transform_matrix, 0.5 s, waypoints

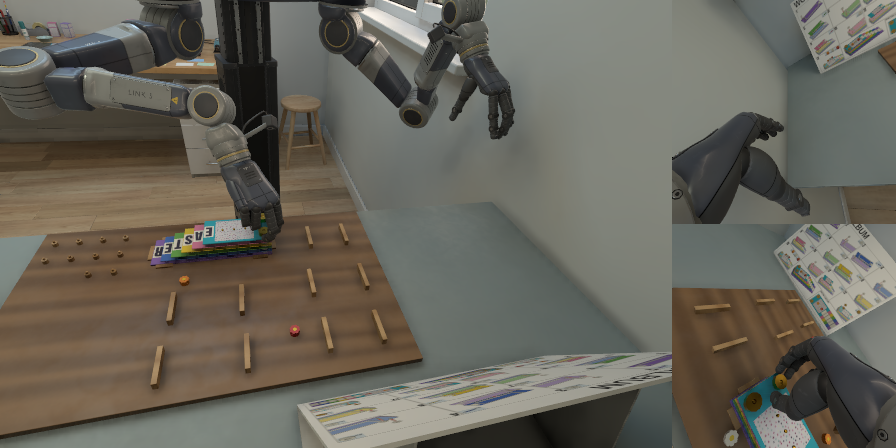R 479 -155 872, -1 -1 -100, 95 30 -1, 25, tips 15 27 124, 24 67 125, 6 67 125, -10 40 59, -22 40 54. L 495 336 1033, 4 1 -100, -99 -10 -4, 96, tips 15 12 123, 21 -106 124, 4 -106 125, -13 -107 122, -28 -104 102. Base. Camera 1000 -305 1311, -67 41 -62, 47 88 8
right matrix: -0.297 0.955 -0.011 0.479 0.955 0.297 -0.014 -0.155 -0.010 -0.015 -1.000 0.872; gripper: 0.025; thumb: 0.015 0.027 0.124; index: 0.024 0.067 0.125; middle: 0.006 0.067 0.125; ring: -0.010 0.040 0.059; little: -0.022 0.040 0.054
left matrix: 0.104 -0.994 0.039 0.495 -0.995 -0.104 0.009 0.336 -0.005 -0.039 -0.999 1.033; gripper: 0.096; thumb: 0.015 0.012 0.123; index: 0.021 -0.106 0.124; middle: 0.004 -0.106 0.125; ring: -0.013 -0.107 0.122; little: -0.028 -0.104 0.102
base: 0.000 0.000 0.000

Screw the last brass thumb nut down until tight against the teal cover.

right matrix: -0.856 0.517 -0.004 0.480 0.517 0.856 -0.004 -0.156 0.001 -0.005 -1.000 0.873; gripper: 0.026; thumb: 0.015 0.026 0.124; middle: 0.006 0.066 0.125; ring: -0.010 0.040 0.065; little: -0.021 0.039 0.059
left matrix: 0.104 -0.994 0.038 0.495 -0.995 -0.104 0.009 0.337 -0.005 -0.039 -0.999 1.033
